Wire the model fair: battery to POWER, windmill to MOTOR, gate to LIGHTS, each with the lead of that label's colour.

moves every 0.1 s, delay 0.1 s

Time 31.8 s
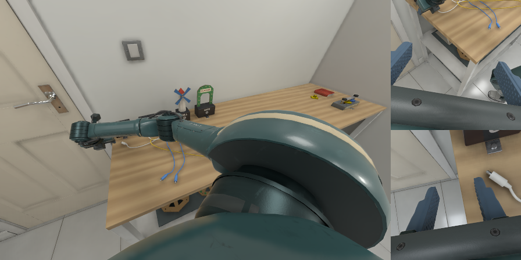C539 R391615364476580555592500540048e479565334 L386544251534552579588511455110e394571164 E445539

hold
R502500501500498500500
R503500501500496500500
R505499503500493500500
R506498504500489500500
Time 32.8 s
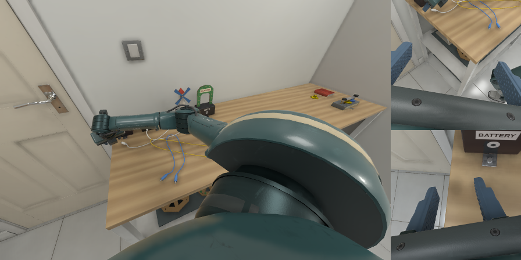C539 R398613368458580543572500569048e496565345 L386544251534552579588511455110e394571164 E445539

R511497506500484500500
R510499506500483500500
R510500507500483500500
R509502506500486499500
R507504504500488499500
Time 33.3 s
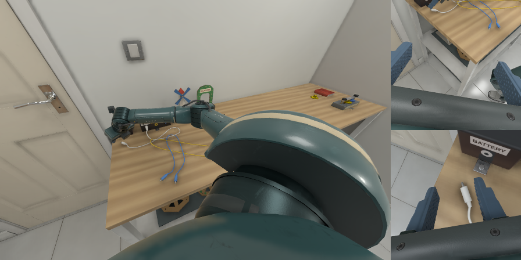C539 R403613371448580529548500587048e507563350 L386544251534552579588511455110e394571164 E445539

R505506502500492500500
R503507502500496500500
R501505501500498500500
hold
hold
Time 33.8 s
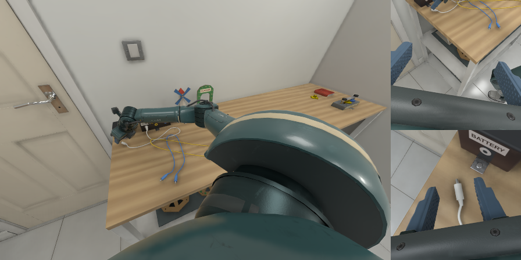C539 R405615372445580525541500591048e510564351 L386544251534552579588511455110e394571164 E445539

hold
R500503500500500500474
R500506500
R501508499500501500500
R500509499
R500510499
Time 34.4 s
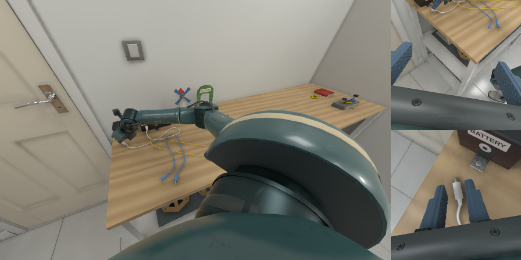C539 R405618371446580525542500591022e510565350 L386544251534552579588511455110e394571164 E445539

R500511500
R500510500
R500508500
R500505500
R500503500
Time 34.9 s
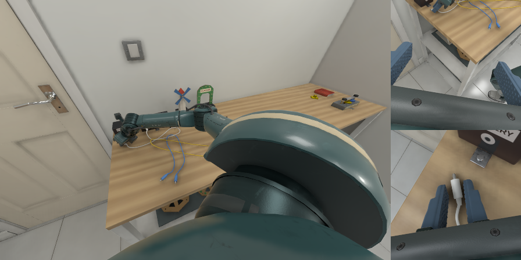C539 R405623371446580525542500591022e509567349 L386544251534552579588511455110e394571164 E445539

R500502500
hold
hold
R500500500500500500478
hold
hold
